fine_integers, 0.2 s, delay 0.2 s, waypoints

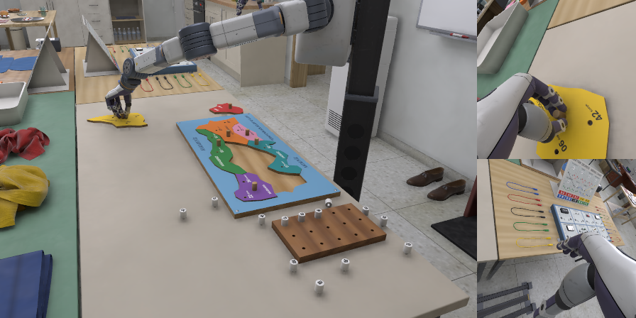R 431 -360 339, 0 0 -100, 100 0 0, 96, tips 15 -12 123, 21 106 124, 4 106 125, -13 107 122, -28 104 102. L 744 263 20, 1 0 -100, -99 14 -1, 8, tips 15 -34 124, 24 -56 126, 6 -57 126, -10 -40 66, -21 -39 59. Base. Camera -122 1441 549, 28 -84 -46, -95 -32 1
43068,-35968,33887,-22214,-22214,1,9600,1497,-1206,12306,2111,10567,12423,396,10635,12532,-1253,10671,12162,-2813,10438,10222,74377,26323,2046,-20572,23702,-128,784,1518,-3397,12413,2409,-5629,12585,582,-5733,12552,-961,-3999,6618,-2102,-3946,5937,0,0,0

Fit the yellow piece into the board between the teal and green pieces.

42978,-35988,33932,-22214,-22213,2,9600,1492,-1200,12307,2113,10562,12425,393,10631,12533,-1256,10665,12164,-2815,10434,10224,73748,26573,5654,-20600,23732,63,0,1616,-4608,12014,2224,-4855,12296,583,-5117,12244,-957,-3997,6114,-2102,-3946,5637,-30,43,5
